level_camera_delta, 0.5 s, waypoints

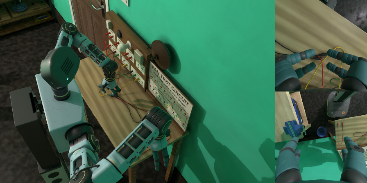R 82 945 479, 0 100 0, -39 0 92, 112, tips 19 -66 131, 19 66 131, -19 66 131, -19 -66 131. L -153 1306 1055, -8 100 -4, -86 -5 51, 23, tips 19 20 109, 19 -20 109, -19 -20 109, -19 20 109. Base. Camera 1382, 1 77 63, 100 -2 0

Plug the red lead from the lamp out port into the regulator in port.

R500500500 L506547503496483495500t500501501i500500500m500500500r500500500 B500500500
